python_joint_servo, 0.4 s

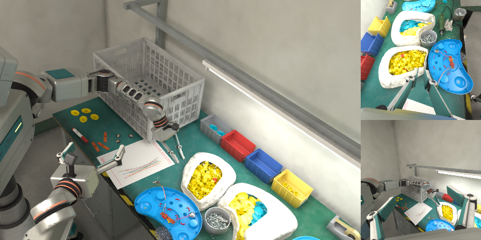R joints 71 45 -24 111 -80 74 -48, 480 -119 610, 12 98 -13, 98 -9 20, 144. L joints 76 45 -71 91 -133 77 -27, 722 255 210, 51 -25 -83, -70 -68 -22, 18. Torso joints 283. Camera 710 -816 1346, 0 76 -65, 99 8 9
right.servo_j([1.236, 0.785, -0.426, 1.944, -1.405, 1.293, -0.843])
right.gripper.move(0.144)
left.servo_j([1.330, 0.791, -1.232, 1.595, -2.323, 1.350, -0.463])
left.gripper.move(0.018)
torso.move(0.283)

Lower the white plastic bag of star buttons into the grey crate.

left.servo_j([1.268, 0.571, -1.292, 1.265, -2.322, 1.241, -0.584])
left.gripper.move(0.015)
